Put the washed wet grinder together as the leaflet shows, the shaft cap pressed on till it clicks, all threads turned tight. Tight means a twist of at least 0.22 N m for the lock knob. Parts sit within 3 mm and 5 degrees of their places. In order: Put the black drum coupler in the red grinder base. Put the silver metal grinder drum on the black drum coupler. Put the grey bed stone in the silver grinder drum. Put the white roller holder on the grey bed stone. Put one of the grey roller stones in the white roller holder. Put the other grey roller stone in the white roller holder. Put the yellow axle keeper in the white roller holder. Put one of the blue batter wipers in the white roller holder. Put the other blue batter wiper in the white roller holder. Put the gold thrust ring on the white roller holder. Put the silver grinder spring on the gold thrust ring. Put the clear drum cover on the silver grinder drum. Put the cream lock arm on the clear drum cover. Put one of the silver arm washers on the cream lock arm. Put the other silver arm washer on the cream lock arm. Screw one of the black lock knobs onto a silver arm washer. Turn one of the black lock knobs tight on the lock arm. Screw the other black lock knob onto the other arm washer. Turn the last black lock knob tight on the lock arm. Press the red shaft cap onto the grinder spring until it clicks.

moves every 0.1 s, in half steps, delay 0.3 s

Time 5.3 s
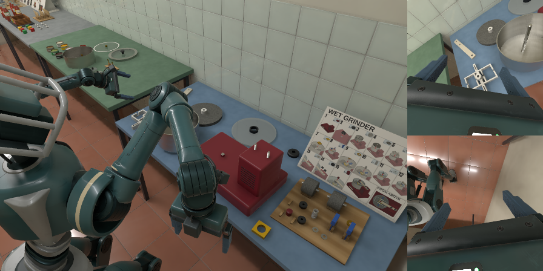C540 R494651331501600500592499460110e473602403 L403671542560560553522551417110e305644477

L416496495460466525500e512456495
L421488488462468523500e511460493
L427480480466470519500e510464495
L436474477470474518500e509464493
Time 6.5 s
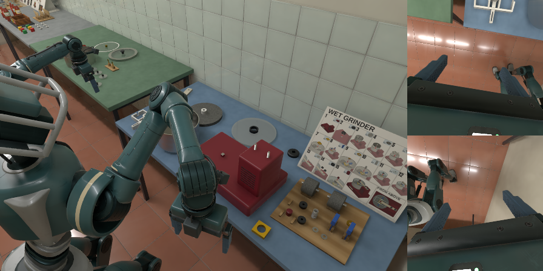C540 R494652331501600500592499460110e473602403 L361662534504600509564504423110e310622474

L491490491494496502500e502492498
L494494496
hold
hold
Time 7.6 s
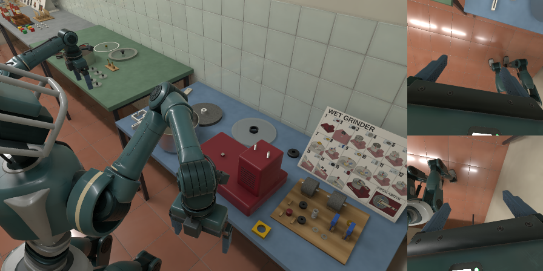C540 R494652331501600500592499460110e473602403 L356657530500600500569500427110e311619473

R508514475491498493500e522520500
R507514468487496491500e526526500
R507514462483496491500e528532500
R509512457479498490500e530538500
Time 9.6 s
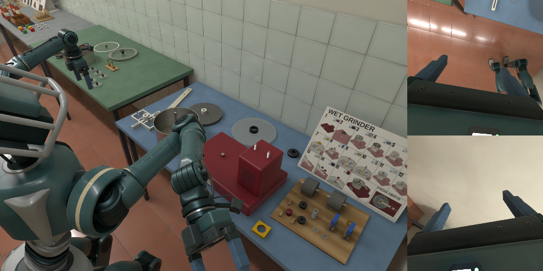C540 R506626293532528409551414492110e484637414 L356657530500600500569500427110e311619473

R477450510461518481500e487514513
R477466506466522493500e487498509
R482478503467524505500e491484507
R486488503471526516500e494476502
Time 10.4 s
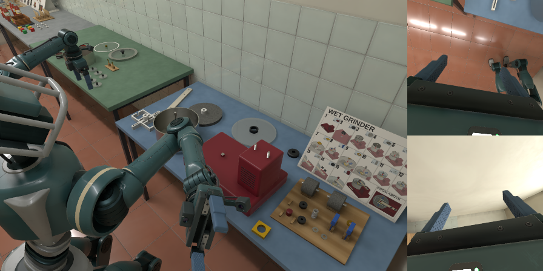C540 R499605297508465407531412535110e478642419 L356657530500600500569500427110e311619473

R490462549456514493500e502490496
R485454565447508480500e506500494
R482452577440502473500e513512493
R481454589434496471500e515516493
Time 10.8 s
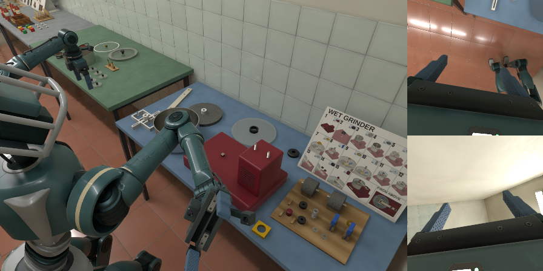C540 R498601302496445417546425547110e477636419 L356657530500600500569500427110e311619473

R482462601430490470500e515516491
R483474609426484470500e517522491
R482484619420478472500e521532486
R480496629410468475500e521540488
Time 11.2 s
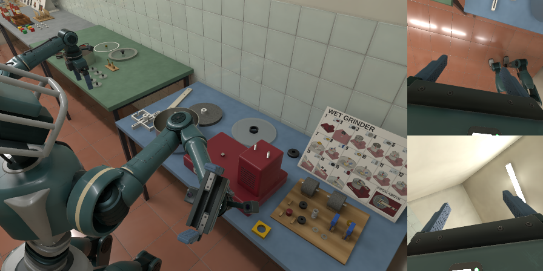C540 R494592318481418446535443574110e479637418 L356657530500600500569500427110e311619473

R477508633399460480500e528550480
R468516628393460483500e534556471
R445522616389476477500e548558454
R413520587407508456500e562540429
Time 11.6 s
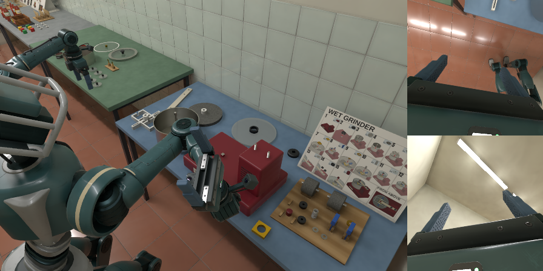C540 R489588343466406494512489599110e482643416 L356657530500600500569500427110e311619473

R392518552441536429500e567518415
R389522533469542409500e561502411
R399534530476536404500e553490412
R413546531475528406500e547490409
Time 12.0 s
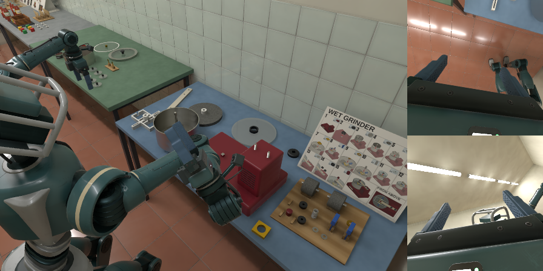C540 R477592366447433551505558581110e491653407 L356658530500600500569500427110e311619473

R427558530471518411500e540490407
R441564529466510419500e533492412
R452560526465500435500e523492410
R454546528465492455500e519504409
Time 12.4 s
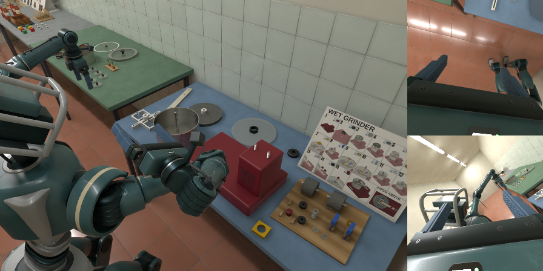C540 R456599372437486577564548560110e503652389 L356657530500600500569500427110e311619473

R453526540468488477500e513506411
R453510556472486498500e507508418
R458500569477488514500e502510424
R470496578482492523500e498508426
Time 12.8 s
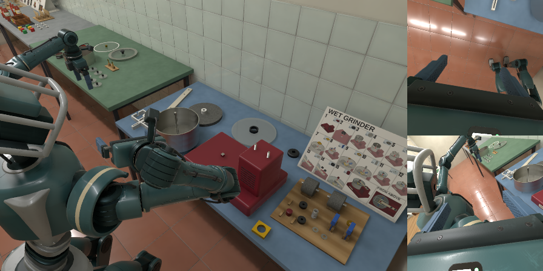C540 R445611378444534576583525550110e509651370 L356657530500600500569500427110e311619473

R479500583486498525500e495502431
R489506585490502525500e493500433
R499514586492506523500e491494437
R507520583494508522500e489488443
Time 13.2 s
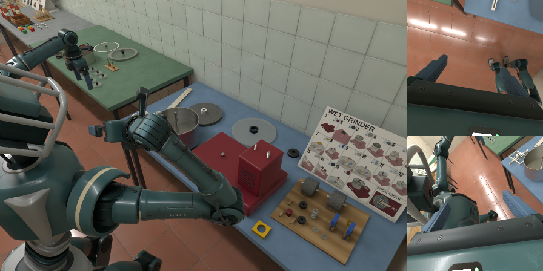C540 R437612392437544564577538551110e510652353 L356657530500600500569500427110e311618473

R516526580494512522500e488484447
R524532578496514520500e486480449
R528536572497516518500e484478453
R533540565497518516500e483474457
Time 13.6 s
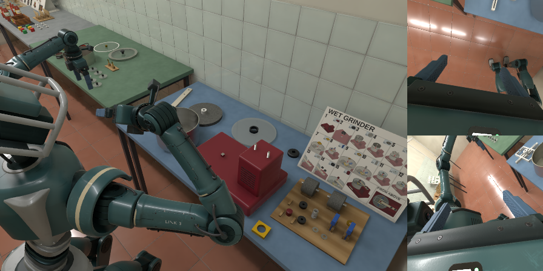C540 R436615409432538563572553546110e508651340 L356657530500600500569500427110e311618473

R538544557497520514500e483474459
R540548551497520510500
R541546543499520508500
R539544535500518506500
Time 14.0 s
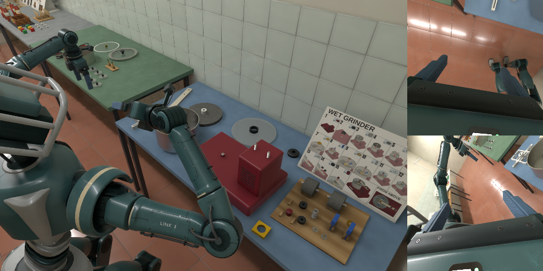C540 R442622424435532569569563536110e506647331 L356657530500600500569500427110e311618473

R538544529498518504500
R538542525498518504500
R535538519498516502500
R531534513498514500500
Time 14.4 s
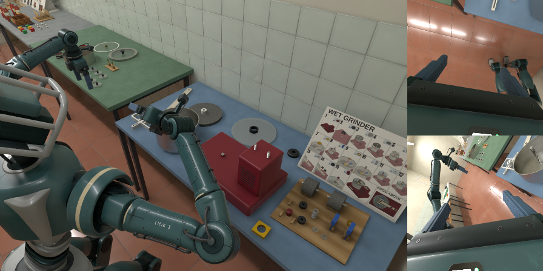C540 R450632434443529577569568526110e502641324 L356657530500600500569500427110e311619473

R527530510498512500500
R523526508498510500500
R518520505498508500500e493482491
R514514503500506500500
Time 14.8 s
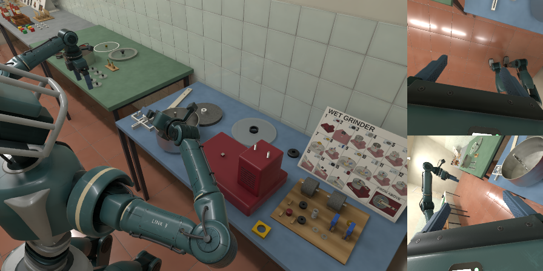C540 R458640438452529583570569517110e500638321 L356657530500600500569500427110e311619473

R508510501
R504504500500502500500
R502502500
hold
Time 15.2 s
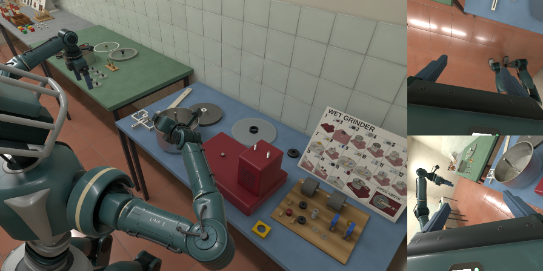C540 R462645440457530585571569512110e499635319 L356657530500600500569500427110e311619473

hold
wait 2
R500502500498498500500
R502504498496496502500
R502506498494496504500e507518509
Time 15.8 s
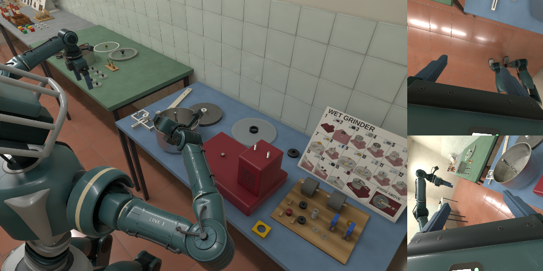C540 R462645440458530585571569511110e499635319 L356657530500600500569500427110e311619473

R502510498494494504500e511530511
R502512498492492503500e513532517
R500516500488492503500e515530519
R498520500484490503500e516528525
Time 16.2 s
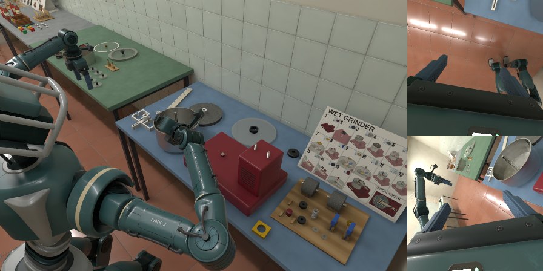C540 R462646439455532583570571511110e500637320 L356657530500600500569500427110e311619473

R496522500482486501500e517528533
R496524500480484498500
R494528500476484496500
R492530501473484492500e520520554 Le500500500
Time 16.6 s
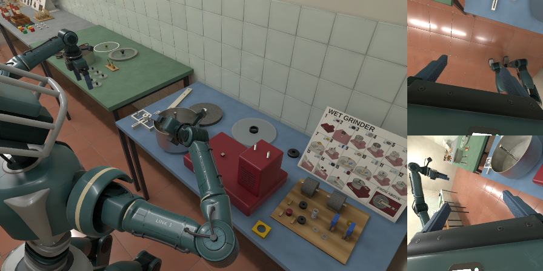C540 R462650439448539576568573509110e503643324 L356657530500600500569500427110e311619473

R492528501471482488500e521508560
R494530500467482481500e519494568 Le498498498
R498530498466484479500e515486567 Le500498498
R506524494466486475500e509478563
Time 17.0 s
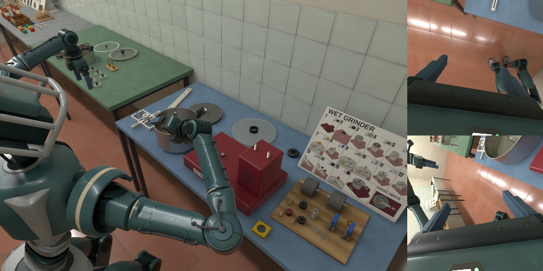C540 R461655439442552562569572504110e506649333 L356657530500600500569500427110e311619473

R513518493466488471500e507472565
R519512493467492467500e503462560
R527504492469496465500e500458552
R531496490471500464500e494450548
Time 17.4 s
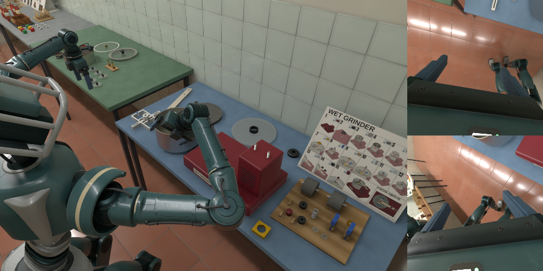C540 R461661439447575539581559497110e510646347 L356657530500600500569500427110e311618473

R535492487473504464500e491448539
R537484487475506466500e489450533
R535480487478506468500e488454529
R531478486480506470500e488460523
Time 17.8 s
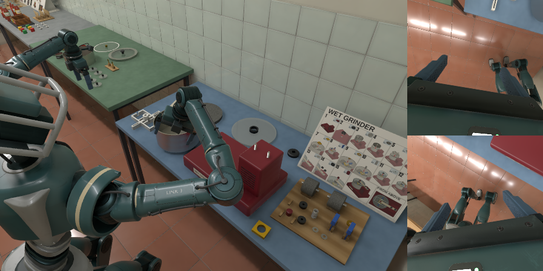C540 R467662437468593519593534487110e509637359 L356658530500600500569500427110e311618473

R527478488484506477500e489464517
R523480490489506481500e489470511
R517486493493506485500e494482506
R510492495495504492500e496488504
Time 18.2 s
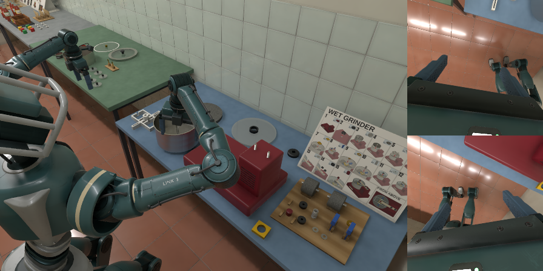C540 R474658434491599505597510479110e507628365 L356657530500600500569500427110e311618473

hold
R500500500
hold
hold
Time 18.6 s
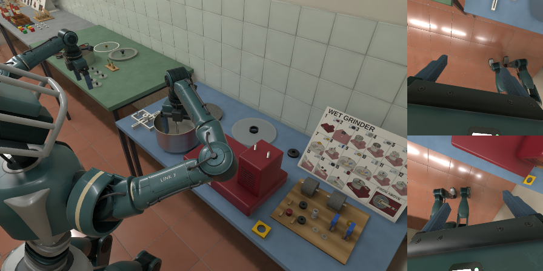C540 R478655432500600500597500476110e505623366 L356657530500600500569500427110e311618473

L503540516500500500470
L506580531
L505598539
L505594541
L505594539
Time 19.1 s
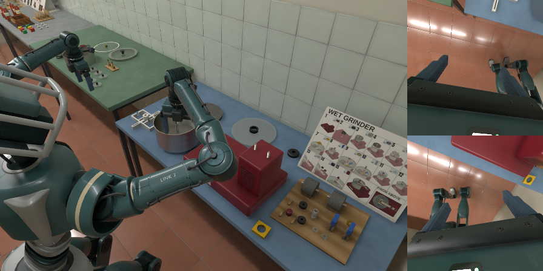C540 R477655432500600500597500476110e505623366 L357663532500600500569500427103e311620473

L503588534
L502556522
L501520508
hold
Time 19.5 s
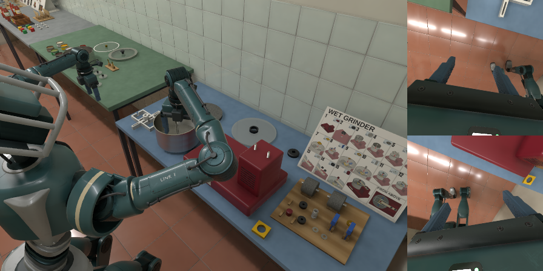C540 R477655432500600500597500476110e505623366 L357683541500600500569500427080e316630478

L500498500500500502500
hold
hold
hold
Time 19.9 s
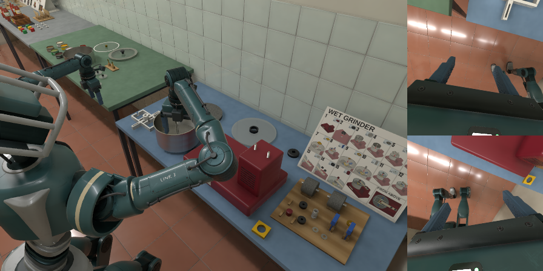C540 R477655432500600500597500476110e505623366 L358688542500600500569500427080e318634479

B503499495
B507497487
B513494477
B518491468
B523489459
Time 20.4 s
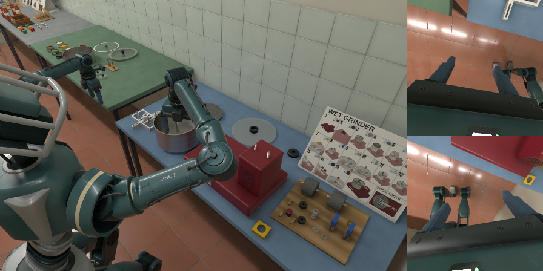C540 R478655432500600500597500475110e505623366 L358688543499600500568500427080e319634479

B527487450
B531485443
B534483436
B537481431
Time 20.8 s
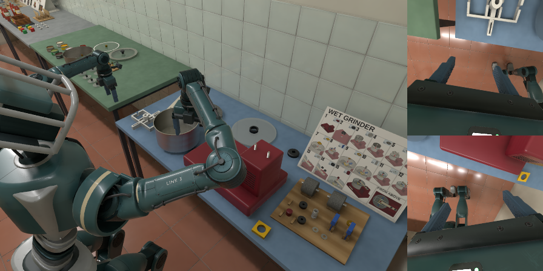C540 R489655428500600500594500467110e511623359 L380688549499600500562500421080e336634489

B540479426
B542478422
B543478419
B544477418
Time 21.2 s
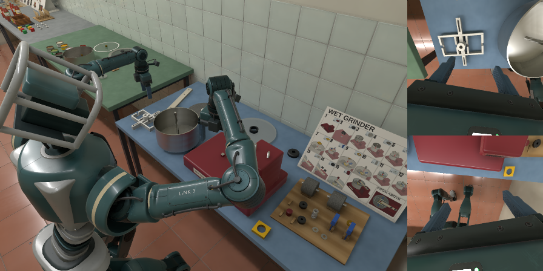C540 R511655415500600500586500450110e519623344 L426688554499600500546500411080e371634504

B544477418
B543477419
B542477420
B541478423
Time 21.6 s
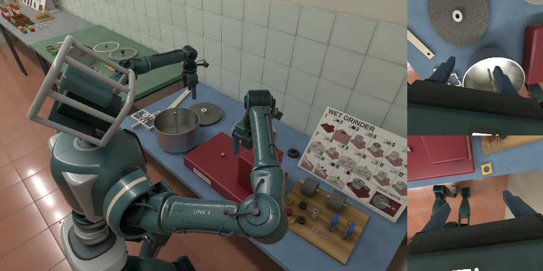C540 R535655394500600500572500431110e526623323 L486688549499600500523500403080e421634513

B539480427
B536482433
B533484439
B530486446
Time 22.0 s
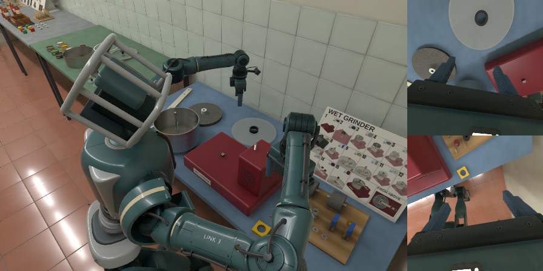C540 R553655367500600500554500416110e528623300 L542688529499600500500500400080e471634510

B525488454
B520490462
B516493471
B511495480
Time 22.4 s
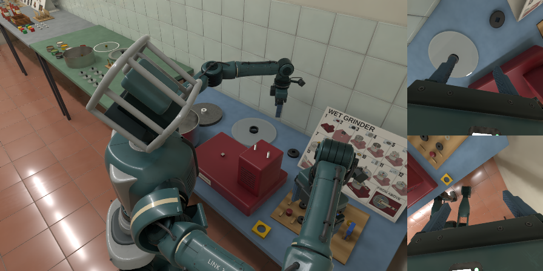C540 R563655344500600500537500407110e525623283 L582688505499600500481500402080e508634500

B506498490
hold
hold
hold
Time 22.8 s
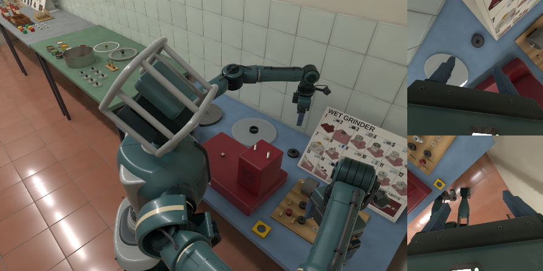C540 R566655332500600500528500404110e523623275 L600688491499600501472500404080e526634492

hold
L500506500
L500538500
L502574502
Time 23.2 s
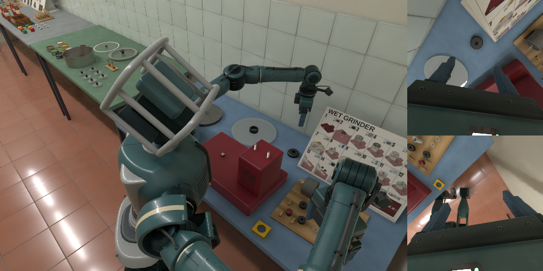C540 R566655332500600500528500404110e523623274 L601688491499600500472500404080e526634492

L502592502
L502592500
L500592500e504540498
L500590500498500498500e508538497
